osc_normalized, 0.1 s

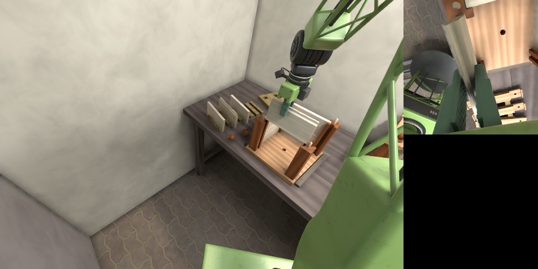R 601 -3 282, 0 0 -100, 75 -66 0, 12. Base. Camera 20 208 723, 69 12 -71, 17 -99 0

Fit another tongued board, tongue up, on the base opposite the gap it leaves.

[-0.001, -0.001, -0.028, 0.000, 0.000, 0.000, 1.00, 0.000, 0.000, 0.000]
